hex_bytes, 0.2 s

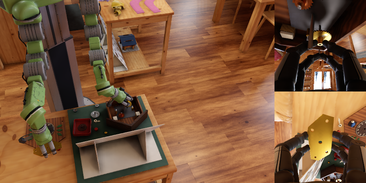R -384 1057 647, 0 100 0, -54 0 84, 51, tips 19 -33 147, 18 34 146, -18 33 146, -18 -34 146. L -20 1187 1074, 52 77 38, -59 0 81, 8, tips 18 11 147, 18 -13 147, -18 -5 145, -18 6 145. Base. Camera 1277, 2 72 69, 100 -3 0

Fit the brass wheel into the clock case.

800800800800800800B6B80080080080080080080080080080080080081A7EE80F800800800FFF800800800800800800800800800800800800800800800
